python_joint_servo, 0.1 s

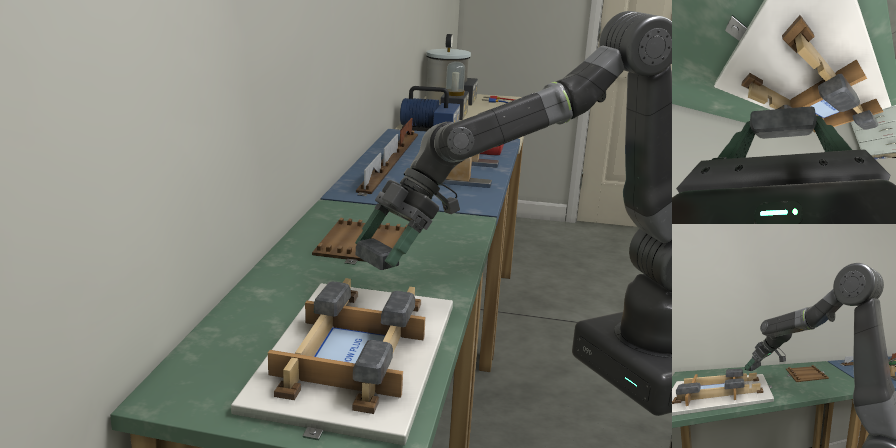R joints 9 25 83 20 36 -30, 644 -110 134, 63 10 -77, -16 99 0, 84. Torso joints 375. Base. Camera 1218 1062 673, -36 -86 -35, -92 39 1
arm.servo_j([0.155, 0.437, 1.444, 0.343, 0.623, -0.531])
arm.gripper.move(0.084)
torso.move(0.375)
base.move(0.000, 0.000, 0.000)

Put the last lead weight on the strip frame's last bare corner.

arm.servo_j([0.042, 0.468, 1.412, 0.077, 0.563, -0.114])
arm.gripper.move(0.074)
